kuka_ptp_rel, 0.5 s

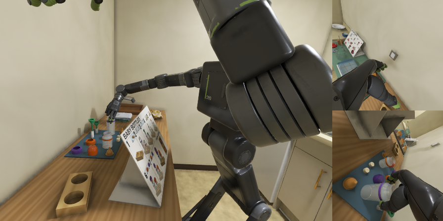R joints 65 68 -83 52 138 -64 -124, 486 -528 933, 38 -5 -92, 15 99 0, 52, tips 15 12 125, 23 81 126, 6 79 125, -10 41 66, -21 39 60. L joints 87 35 -35 102 49 -103 107, 546 188 1405, 54 -61 -58, -69 -71 12, 96, tips 15 12 123, 21 -106 124, 4 -106 125, -13 -107 122, -28 -104 102. Torso joints 392. Base. Camera 474 530 1300, -33 -91 -26, -94 32 9

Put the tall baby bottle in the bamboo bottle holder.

R: PTP_REL {A1 3.13, A2 1.61, A3 0.45, A4 2.98, A5 -3.02, A6 -2.10, A7 3.10}
R: GRIP(34.7)
R: SET_thumb({thumb_x 0.8, thumb_y 10.8, thumb_z -2.0})
R: SET_index({index_x 0.2, index_y -3.5, index_z -1.0})
R: SET_middle({middle_x 0.0, middle_y -4.1, middle_z -1.9})
R: SET_ring({ring_x 0.0, ring_y 0.0, ring_z -3.1})
R: SET_little({little_x 1.2, little_y 0.0, little_z -2.6})
L: PTP_REL {A1 -0.01, A2 0.04, A3 0.04, A4 0.06, A5 0.03, A6 -0.02, A7 0.01}
